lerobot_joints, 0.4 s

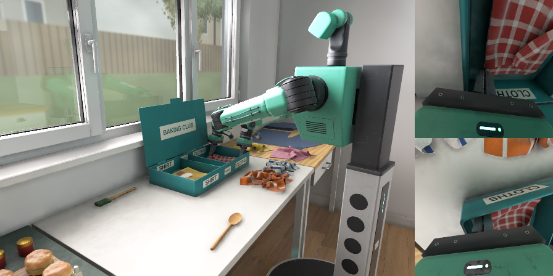R joints 69 25 -94 96 73 -66 61, 542 -10 36, 0 23 -97, -20 95 23, 2. L joints 70 2 -85 49 56 -82 60, 746 34 34, 17 20 -96, -19 97 17, 3. Torso joints 690. Base. Camera -438 1191 543, 70 -67 -24, -69 -73 0
{"right_j1.pos": 69.0, "right_j2.pos": 25.0, "right_j3.pos": -94.1, "right_j4.pos": 95.9, "right_j5.pos": 73.0, "right_j6.pos": -66.4, "right_j7.pos": 61.1, "right_grip.pos": 2, "left_j1.pos": 69.6, "left_j2.pos": 2.2, "left_j3.pos": -85.4, "left_j4.pos": 48.8, "left_j5.pos": 56.4, "left_j6.pos": -81.6, "left_j7.pos": 60.3, "left_grip.pos": 3, "t1.pos": 690.4, "forward.pos": 0.0, "left.pos": 0.0, "turn_left.pos": 0.0}

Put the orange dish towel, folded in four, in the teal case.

{"right_j1.pos": 68.9, "right_j2.pos": 24.7, "right_j3.pos": -94.3, "right_j4.pos": 95.7, "right_j5.pos": 72.8, "right_j6.pos": -66.6, "right_j7.pos": 61.3, "right_grip.pos": 19, "left_j1.pos": 69.4, "left_j2.pos": 2.1, "left_j3.pos": -85.4, "left_j4.pos": 48.5, "left_j5.pos": 56.3, "left_j6.pos": -81.5, "left_j7.pos": 60.1, "left_grip.pos": 18, "t1.pos": 690.4, "forward.pos": 0.0, "left.pos": -0.1, "turn_left.pos": 0.0}
